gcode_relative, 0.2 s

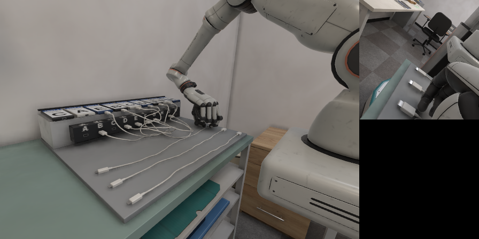R 503 -169 11, -17 0 -99, -99 -2 17, 3, tips 24 49 154, 25 86 157, 9 62 105, -14 57 94, -30 55 84. Base. Camera 123 486 254, 62 -74 -27, -76 -65 5

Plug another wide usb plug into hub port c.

G91 G1 X-0.5 Y0.1 Z-6.1 A0.0 B0.0 C0.0 S3.7
